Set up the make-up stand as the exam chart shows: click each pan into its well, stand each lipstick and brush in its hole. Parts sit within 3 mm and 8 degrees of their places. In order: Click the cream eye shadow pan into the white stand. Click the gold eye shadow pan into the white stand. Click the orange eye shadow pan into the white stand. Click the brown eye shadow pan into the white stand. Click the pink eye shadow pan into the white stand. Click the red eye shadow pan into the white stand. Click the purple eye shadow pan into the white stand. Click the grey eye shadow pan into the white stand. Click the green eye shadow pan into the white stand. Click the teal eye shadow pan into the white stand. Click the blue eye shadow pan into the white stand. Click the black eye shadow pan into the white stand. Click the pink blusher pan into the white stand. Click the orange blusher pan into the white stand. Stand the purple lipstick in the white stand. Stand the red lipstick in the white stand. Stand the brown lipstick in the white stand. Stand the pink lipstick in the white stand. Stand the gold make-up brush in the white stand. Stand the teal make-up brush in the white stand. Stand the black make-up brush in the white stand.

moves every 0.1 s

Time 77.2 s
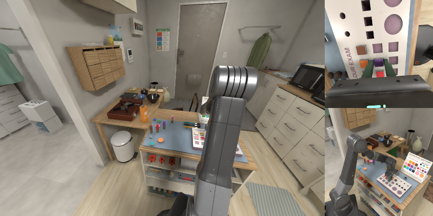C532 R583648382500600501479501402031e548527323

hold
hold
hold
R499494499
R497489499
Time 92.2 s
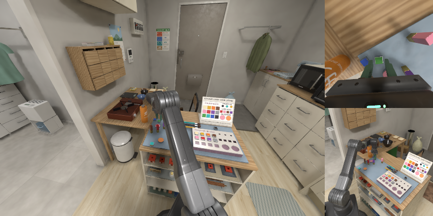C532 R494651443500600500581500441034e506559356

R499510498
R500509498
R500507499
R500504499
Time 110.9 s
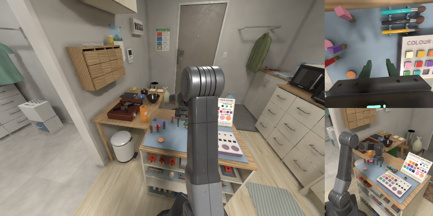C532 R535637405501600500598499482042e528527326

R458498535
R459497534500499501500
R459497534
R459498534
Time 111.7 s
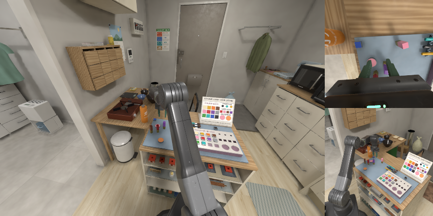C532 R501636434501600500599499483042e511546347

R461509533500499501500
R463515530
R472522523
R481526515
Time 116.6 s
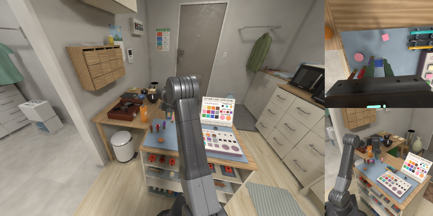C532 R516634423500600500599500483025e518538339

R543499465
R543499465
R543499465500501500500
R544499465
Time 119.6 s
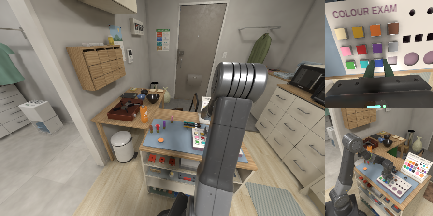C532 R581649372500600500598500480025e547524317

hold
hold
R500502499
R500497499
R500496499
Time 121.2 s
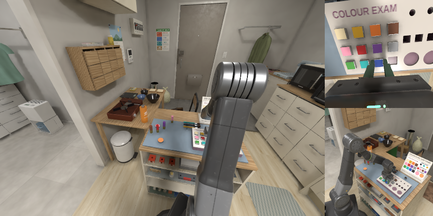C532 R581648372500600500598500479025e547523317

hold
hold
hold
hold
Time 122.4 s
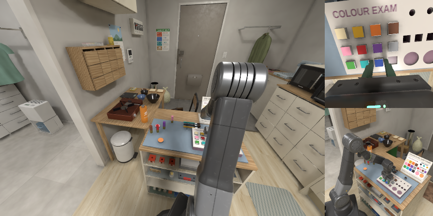C532 R581648372500600500598499479031e547523317

hold
R500494500
R501489501
R506487508
R512489517500499500500
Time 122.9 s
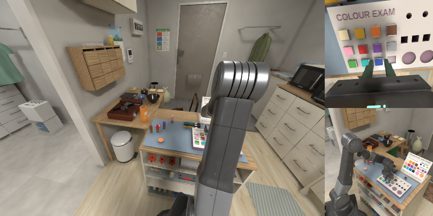C532 R582645374501600500598499479031e547523316

R519493528500497500500
R525496537500496500511
R528498542500495500500
R528499543500495500500
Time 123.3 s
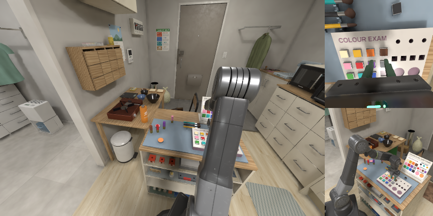C532 R592643388500600499599500485031e552529325

R528500542501495500500
R528501542501495500500
R528503542501495500500
R527506541501495500500
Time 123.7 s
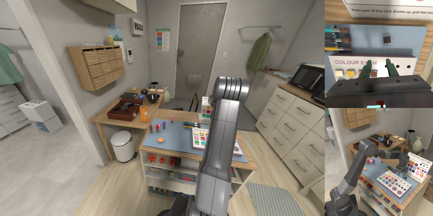C532 R604643407500600500600500492042e560540339

R523509534501496500500
R517511525500497499500
R510510514
R503509505
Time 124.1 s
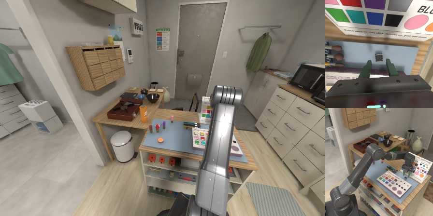C532 R612648418500600499600500497042e565551348

R501505500501500500500
hold
hold
hold
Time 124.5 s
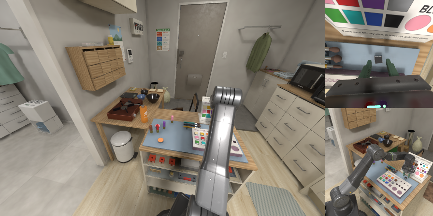C532 R612650418500600500600500497042e565551349

R499504499
R498509498
R499511498
R500509499
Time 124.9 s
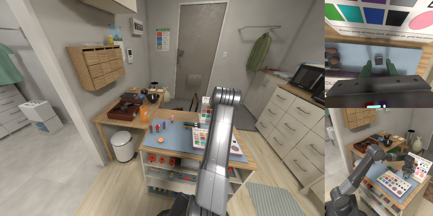C532 R612653418500600500600500497042e565552349

R500506499
R499504499
hold
hold
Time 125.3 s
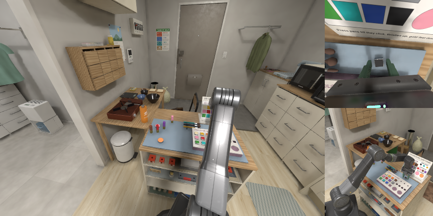C532 R612655418500600500600500497042e565553350

R500499499500500500460
R500499499500500500460
R500499499500500500460
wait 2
R500499499501500500474
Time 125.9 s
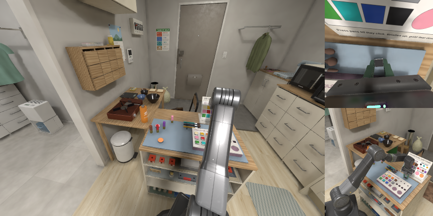C532 R612655418500600500600500497025e565553350

hold
hold
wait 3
R500494499
R500488498
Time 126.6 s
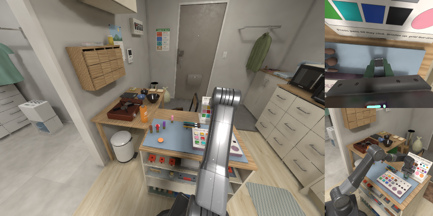C532 R612654418500600501600500497025e565553350

R498478494
R494473487499502500500
R489473474500503500500
R485478462500504500500
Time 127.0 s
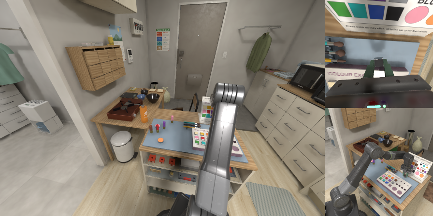C532 R609645412500600500600500495025e563545343

R482485455500505500500
R480492453499505500500
R480498452499505500500
R480500451500505501500
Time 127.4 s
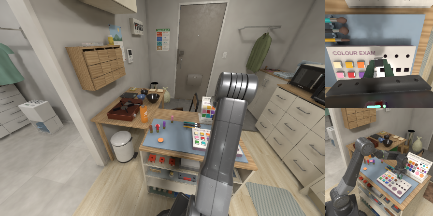C532 R601641393501600500599499487025e556532329

R480501452500505501500
R481501454499504500500
R484502461499503500500
R488504469500503500500
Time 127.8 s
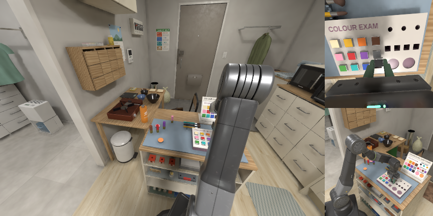C532 R593642374500600500598500481025e551524316

R493506481
R496506491
R498504497
hold
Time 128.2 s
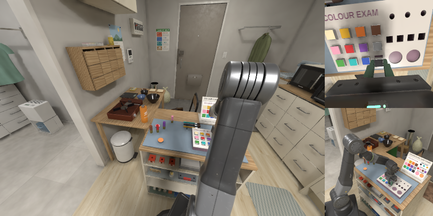C532 R591644369500600500598500479025e550523314

hold
hold
R500503500
R501506500499499500500
R501508500
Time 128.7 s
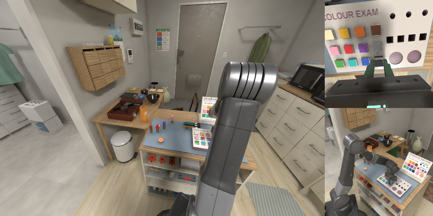C532 R591646369500600500598500480025e551523315

R500508500500500500500
R499507499
R499507499
R500507499
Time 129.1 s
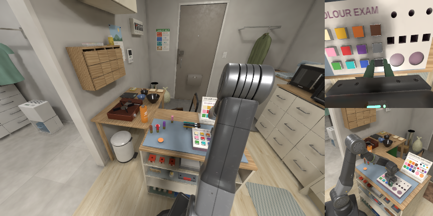C532 R591648370500600500598500480025e552524317

R500509499
R500509499
hold
hold
R500503499
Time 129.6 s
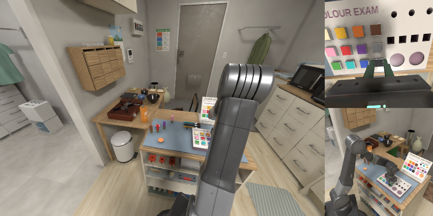C532 R591648370500600500598500480025e552525318

R500498499
R500496499
hold
hold
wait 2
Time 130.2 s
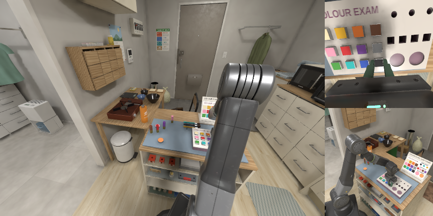C532 R591648369500600500598500480025e552524317

hold
R500497499
hold
R500498499
hold
hold
R500498499500500500510
R500498499500500500506
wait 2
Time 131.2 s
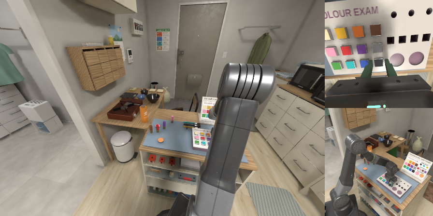C532 R591648369500600500598500480035e552524317

hold
hold
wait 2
R499494500
R497488501
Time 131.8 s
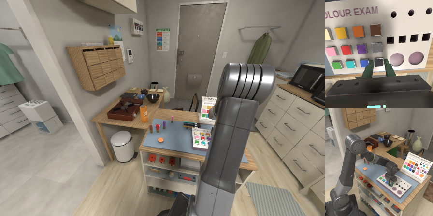C532 R591647369500600500598500480031e551524316

R487485507
R474485513500499500500
R463487520500498500500
R456488523500497500529
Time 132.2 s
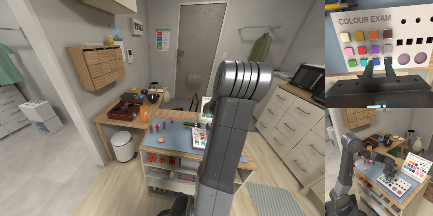C532 R581641375500600500598500482031e546522315

R453490526500496500500
R452492526500496501500
R452493526500496501500
R452493526501496501500
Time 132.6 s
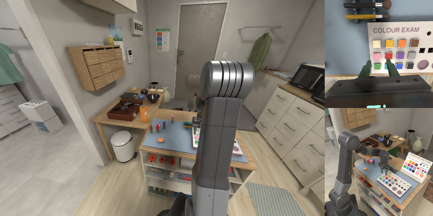C532 R561638387500600499599500487054e538523317

R453493526501496501500
R453494525500496500500
R453493526500497500500
R452493526500497501500
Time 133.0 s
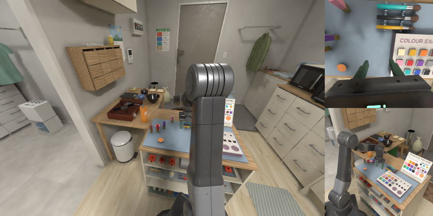C532 R543635397501600499600499492060e530525322

R453493525501496501500
R453493525501496501500
R453493526500496500500
R453494526500496500500
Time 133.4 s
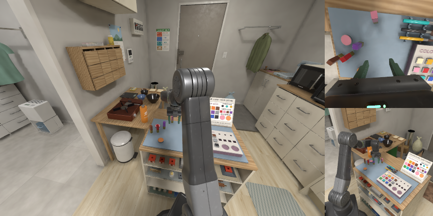C532 R520632410501600499600499498060e521530329

R453495526501496501500
R453497525501497501500
R455502524500497500500
R459507522500497500500
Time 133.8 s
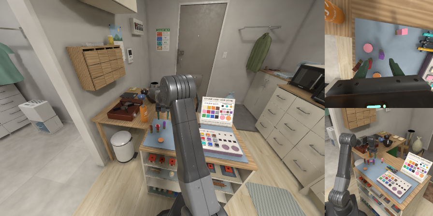C532 R500632421501600500600499504060e512537337

R471515516
R483523509501499501500
R493531504
R498533500
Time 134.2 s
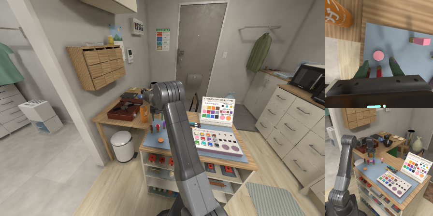C532 R491641427500600500600500506060e506544343

R500526499
R500516498
R500507499
hold
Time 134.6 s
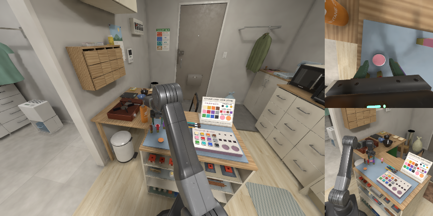C532 R491650426500600500600500506060e505547346

R501499499
hold
hold
hold
R500504498
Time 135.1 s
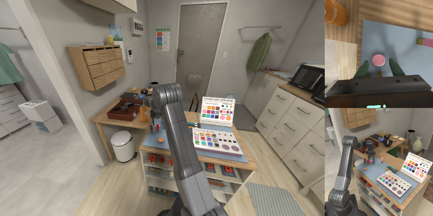C532 R491650426500600500600500506060e505547346

R499509497
R499510498
R500508499
R501506499
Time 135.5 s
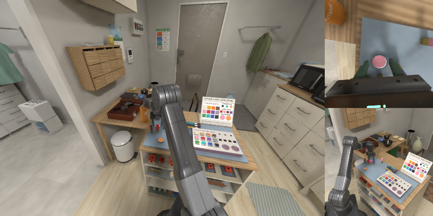C532 R491653426500600500600500506060e505548347

R500504499
R500501499
hold
R501499499500500500460
R500499499500500500460
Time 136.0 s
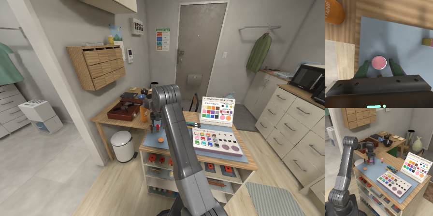C532 R491655426500600500600500506060e505549347

R500499499500500500460
hold
R500500499500500500460
R500500499500500500490
R500500499500500500490
R501500499500500500490
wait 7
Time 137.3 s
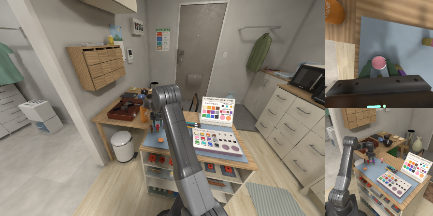C532 R491655426500600500600500506042e505549347

R500493499
R500485499
R501472498
R503461497500502500500
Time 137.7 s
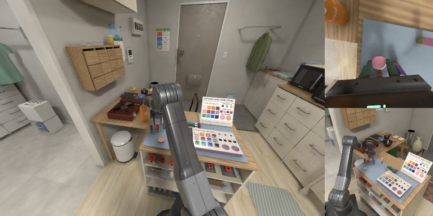C532 R491647426500600500600500505042e505546345

R508451495500504500500
R514448493500505500500
R522451488500506500500
R531458483500506500500
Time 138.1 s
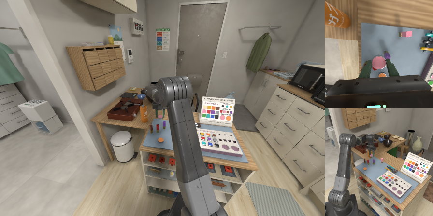C532 R499626422500600500600500497042e511537337

R540470479500506500500
R546483476500506500500
R549496474499506500500
R549504474500506500500
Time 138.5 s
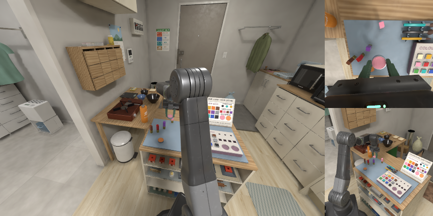C532 R518621412499600500599501488042e520529327

R549509474500506499500
R549510474500506499500
R549511474500506500500
R549511474500506500500
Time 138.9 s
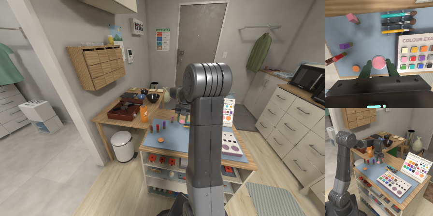C532 R536625402499600500598501481042e529524320

R549511473500506499500
R549510474500506499500
R549510474500506500500
R549510474499506500500
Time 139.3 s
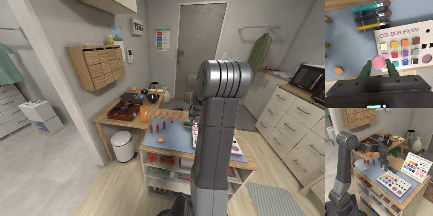C532 R560631390499600500596501471042e536522316

R550510474500506499500
R549511474500506499500
R549511474500506499500
R549511474500506499500
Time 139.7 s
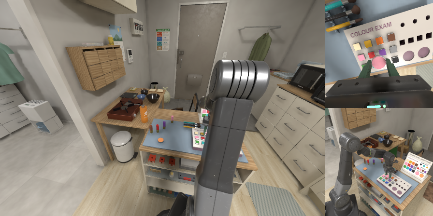C532 R581636379500600500593500462042e544522314

R549512474500506500500
R547512475500505500500
R542512478499504499500
R535511481499503499500
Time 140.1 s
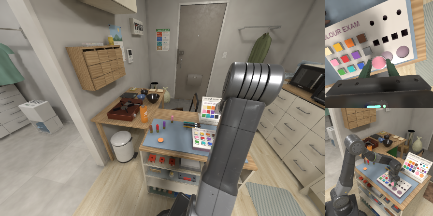C532 R600641369500600500590500456042e553523314

R522510488
R510508494
R502505498
R500502499
